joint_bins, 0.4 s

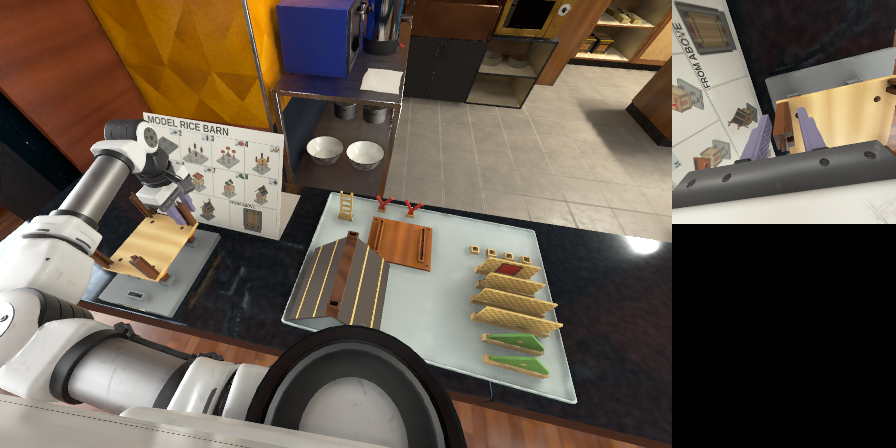R joints -90 90 88 81 91 92 105, 621 456 134, -1 1 -100, -100 9 1, 36. Torso joints 666. Base. Head 8 52. Camera 244 10 650, 61 9 -79, 14 -99 0

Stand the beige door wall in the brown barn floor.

130 139 115 125 120 143 129 83 128 128 128 128 128 128
